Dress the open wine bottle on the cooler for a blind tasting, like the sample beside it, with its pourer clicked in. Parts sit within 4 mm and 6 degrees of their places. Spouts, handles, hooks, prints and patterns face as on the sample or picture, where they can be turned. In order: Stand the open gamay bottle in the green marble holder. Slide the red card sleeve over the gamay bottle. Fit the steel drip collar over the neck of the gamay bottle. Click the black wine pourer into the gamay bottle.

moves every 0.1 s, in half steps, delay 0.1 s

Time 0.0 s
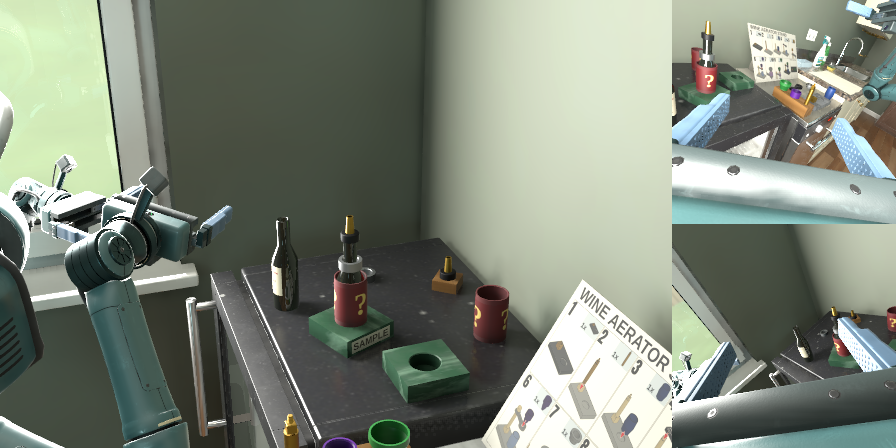C525 R446617530531506595593518468110e449674437 L403660597585507447448493415110e318710589

hold
R500496500 L500496500
R500484500e500484500 L500484500e500484500
R500468500e500468500 L500468500e500466498
R500452500e500454500 L500454500e500454502
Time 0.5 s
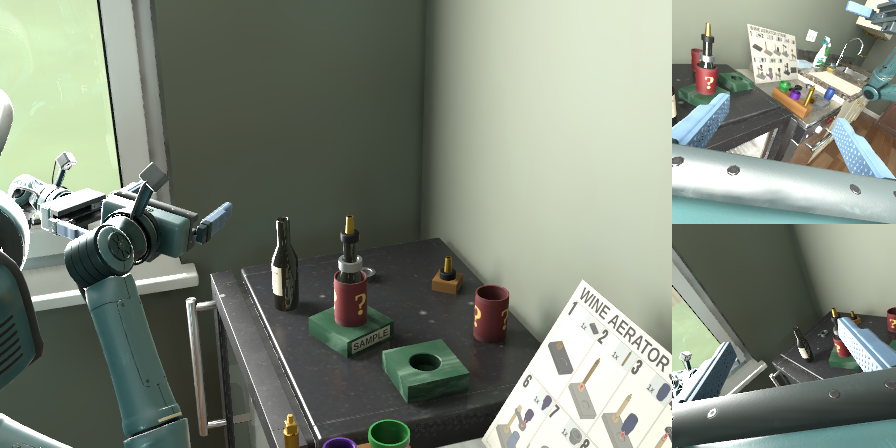C525 R447614530531506595593518468110e449670437 L403657597585507447448493415110e318706589

R500444500e504446503 L500444500e500452510
R500448500e504450503 L500448500e501454506
R500456500e500456500 L500454500e502456502
R500458500e500458500 L500458500e500458498
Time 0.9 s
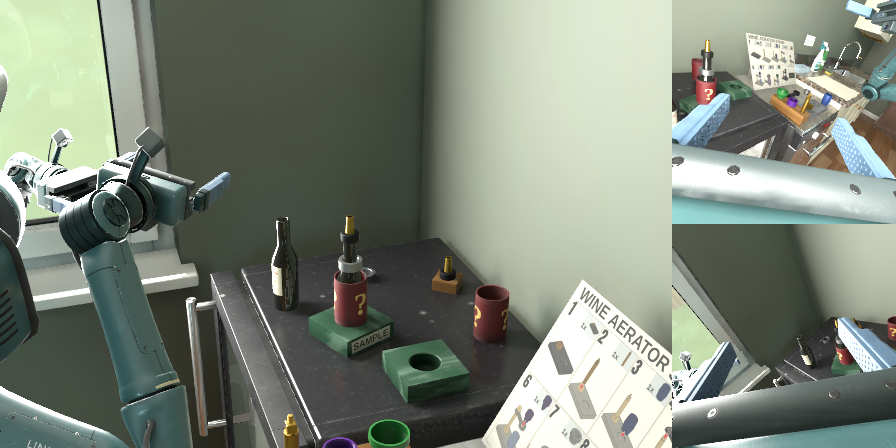C525 R447603530531506595593518468110e450660437 L403646597585507447448493415110e318697591

R500458500e500456500 L500458500e500456500
R500458500e500458500 L500460500e500458498
R500460500e498460500 L500460500e500458498
R500466500e496466497 L500466500e499460492
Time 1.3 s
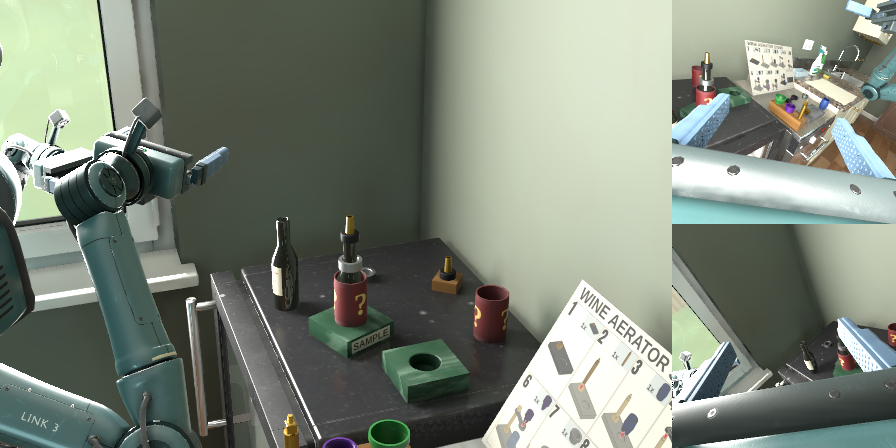C525 R447594530531507595593518468110e450651437 L403637597585507447448493415110e318688590

R498482500e495480495 L500480500e498472487
hold
hold
hold
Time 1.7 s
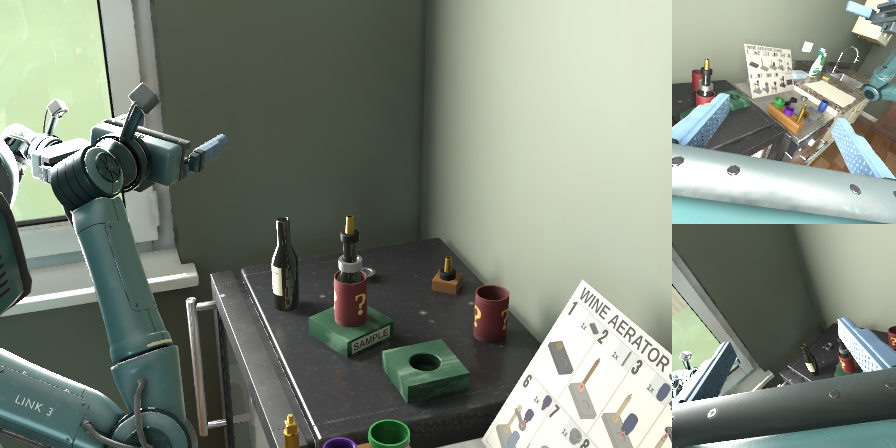C525 R446592530531507595593518468110e449649437 L403635597585507447448493415110e318684589

hold
hold
B500501497
B500502490
B499505481
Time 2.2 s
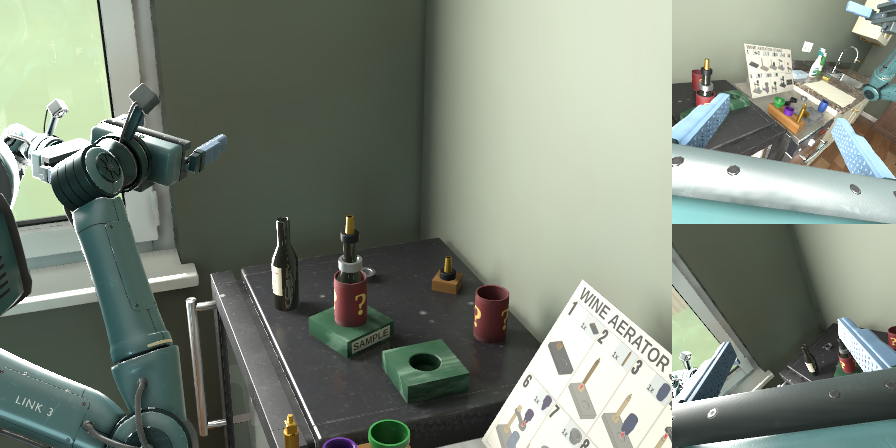C525 R447592529532506595593518467110e448648436 L404635596584507447447493415110e319684590

B499508470
B499510460
B499512451
B499515444
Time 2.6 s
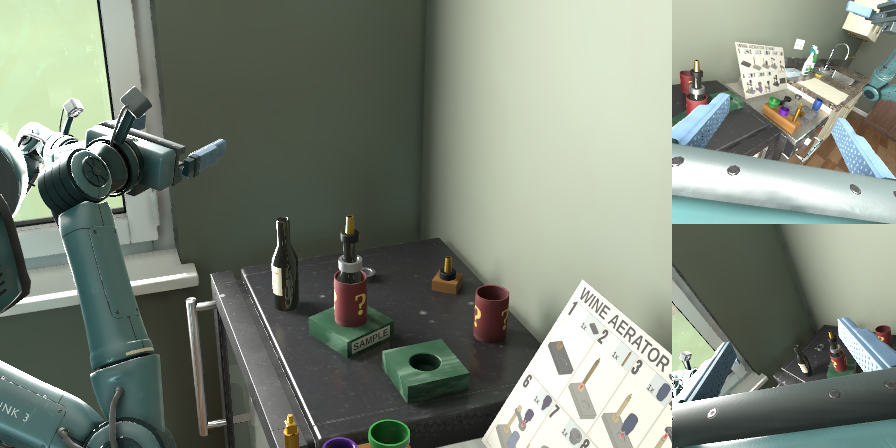C525 R447592524541506591589518459110e439648430 L411635595579506439439493421110e327684597

B499517437
B499518430
B499519424
B499520420
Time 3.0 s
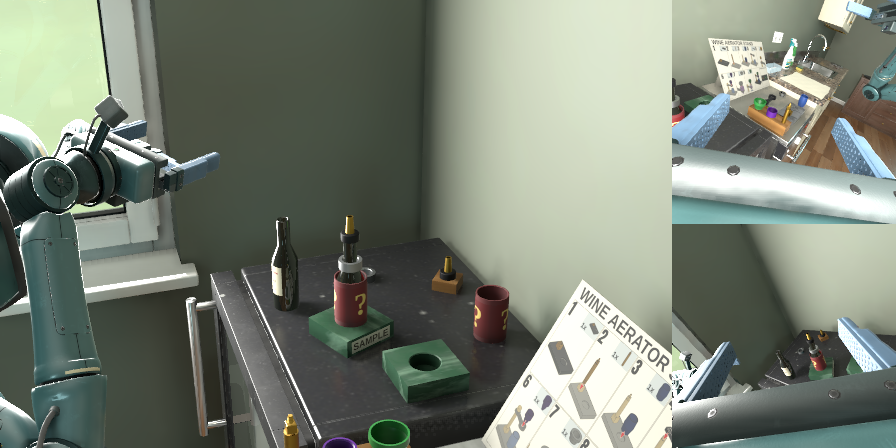C525 R448592513557507582580518443110e421648422 L425635589566506425426493434110e344684607

B499521417
B499522416
B499522416
B499521416
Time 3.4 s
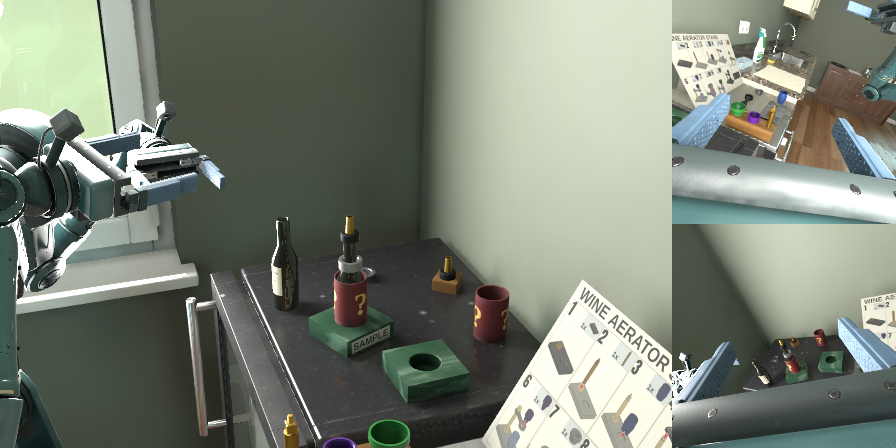C525 R445592499575506566564518425110e398648417 L442635578546507412412493453110e367684615

B499521418
B498520422
B498519426
B499517432
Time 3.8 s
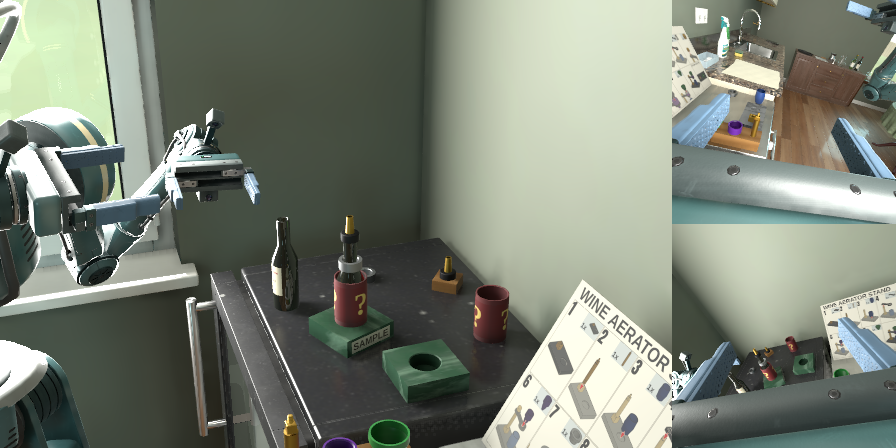C525 R439592486588507547545518412110e374648417 L455635564524507403403493475110e390684618

B499516439
R502500498 B499514447
B499511455
B499509464
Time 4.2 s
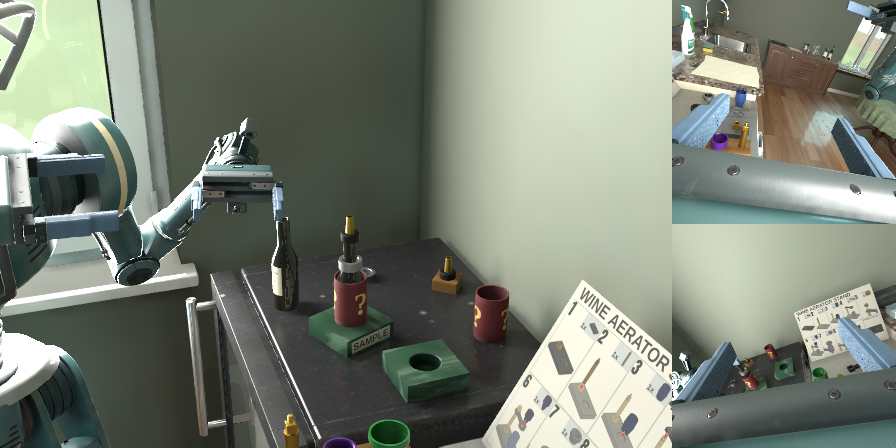C525 R434592478595507531529518406110e359648421 L462635552507507400401493492110e407684616

B500506474
B500504484
hold
hold
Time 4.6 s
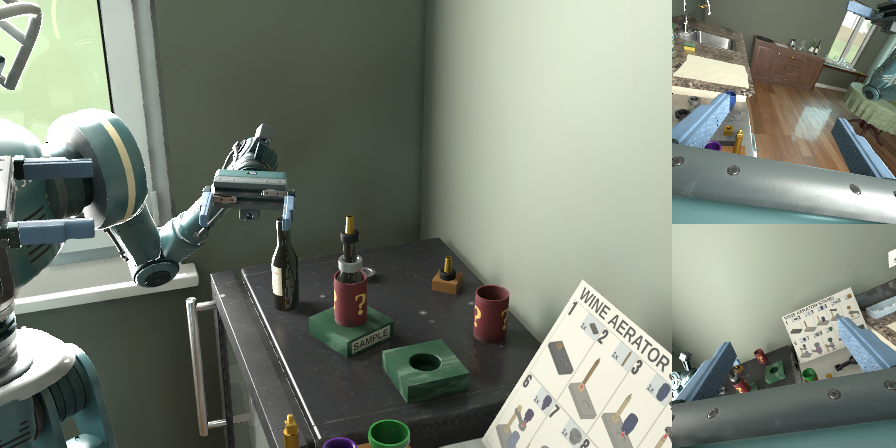C525 R431592474597506524523518404110e354648422 L464635547501507400400493499110e412684615

L500500502500500500460 B500500500
L506504511504494503460
L516508525507488505460
L523514545511480506460
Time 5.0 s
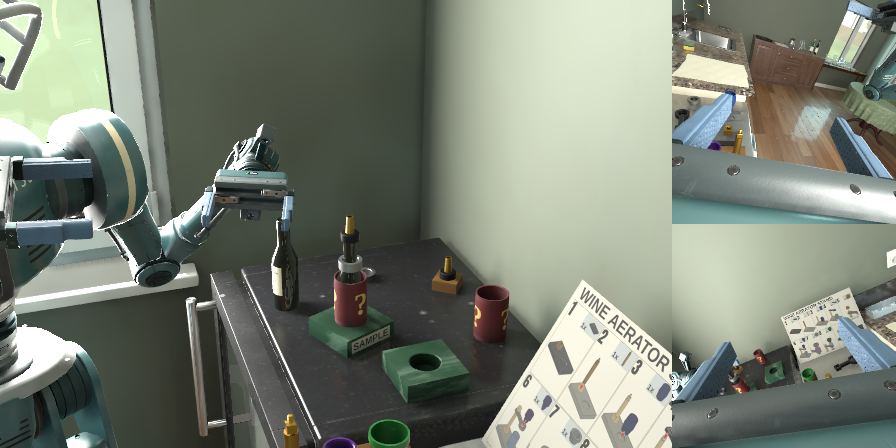C525 R431592474597506524523518404110e354648422 L465635548503508400400492496097e411684616

L527518557515474509500
L527520566516470511500
L526520572516468511500
L522520573516468511500
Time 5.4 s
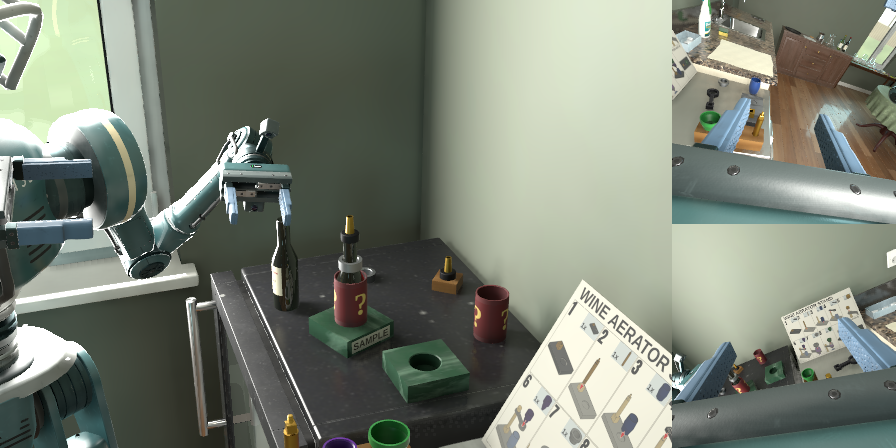C525 R431592474597506524523518404110e354648422 L470639561521519404404487476061e404680620

L520520574518468511500
L515522576518468511500
L511522575518468511500
L507522576516468511500
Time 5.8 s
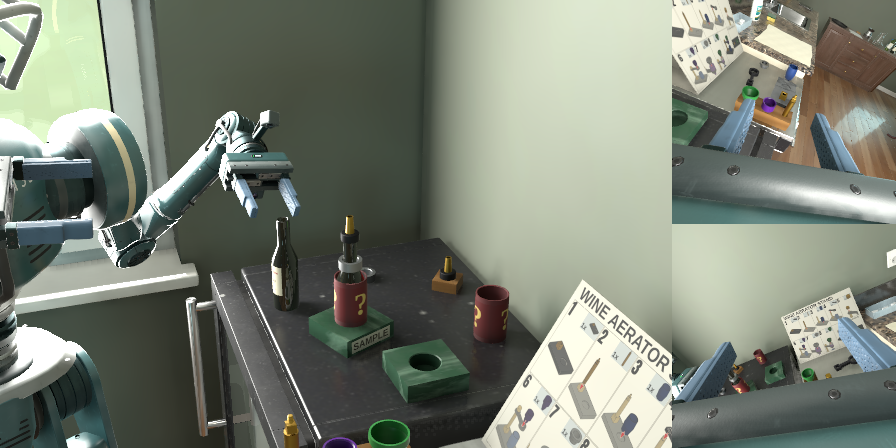C525 R431592474597506524523518404110e354648422 L474643576540533415413484453061e396676623

L503524576516468511500
L499526577518468511500
L497526577518468511500
L495526576518468511500
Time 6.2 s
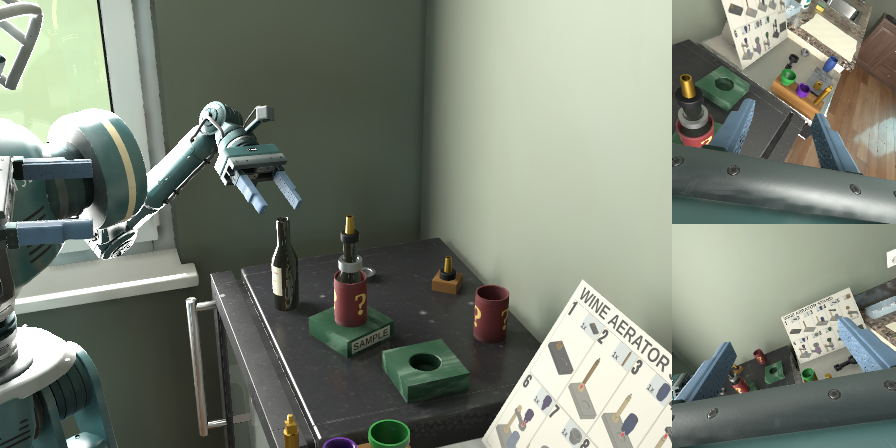C525 R431592474597506524523518404110e354648422 L474648592555547431428484432061e387672624

L491528576518468511500
L487530575518468511500
L483530574516466511500
L479532572516468511500e462494483
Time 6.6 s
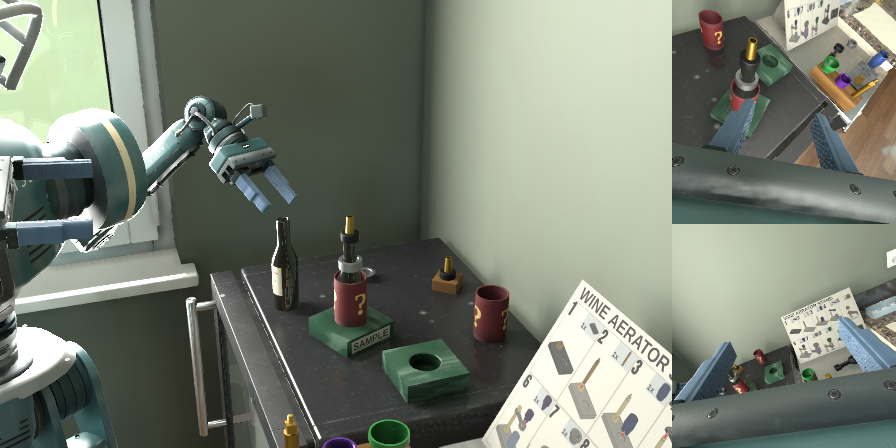C525 R431592474597506524523518404110e354648422 L472654608564559451447489416061e378669623

L476532569518468511500e480510476
L475534565516470511500e482514475
L476534559514472511500e476506477
L478528545513478508500e476500484
